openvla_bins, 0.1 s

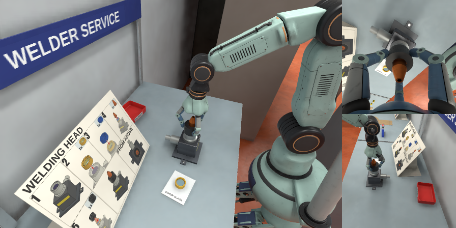R 81 50 768, -6 77 64, 95 24 -20, 51, tips 0 -33 146, 30 17 146, -28 17 146. Base. Camera 667, 6 -77 -64

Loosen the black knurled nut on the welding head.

128 128 128 128 131 130 68 128 121 130 137 134 131 118 133 131 128 128 128
